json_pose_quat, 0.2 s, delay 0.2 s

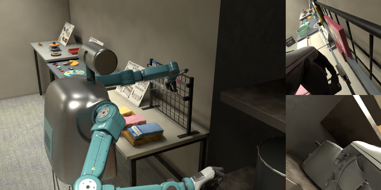R 379 -565 262, 81 -14 -57, 56 -10 82, 6, tips 18 32 107, 18 62 108, 6 43 74. L 697 280 280, 29 -7 -96, 6 -99 8, 0, tips 17 -37 106, 19 -51 108, 7 -44 67. Base. Camera -320 -1287 1005, 42 83 -37, 89 -46 0
{"right": {"position": [0.379, -0.565, 0.262], "rotation": [0.354, 0.679, 0.570, 0.299], "gripper": 0.006, "thumb": [0.018, 0.032, 0.107], "index": [0.018, 0.062, 0.108], "middle": [0.006, 0.043, 0.074]}, "left": {"position": [0.697, 0.280, 0.280], "rotation": [0.038, 0.988, 0.034, 0.143], "gripper": 0.000, "thumb": [0.017, -0.037, 0.106], "index": [0.019, -0.051, 0.108], "middle": [0.007, -0.044, 0.067]}, "base": [0.000, 0.000, 0.000]}

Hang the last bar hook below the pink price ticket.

{"right": {"position": [0.379, -0.565, 0.263], "thumb": [0.018, 0.031, 0.107], "index": [0.018, 0.061, 0.107]}, "left": {"position": [0.697, 0.280, 0.260], "rotation": [0.037, 0.986, 0.033, 0.158], "thumb": [0.018, -0.039, 0.105], "index": [0.020, -0.048, 0.106], "middle": [0.006, -0.044, 0.067]}}
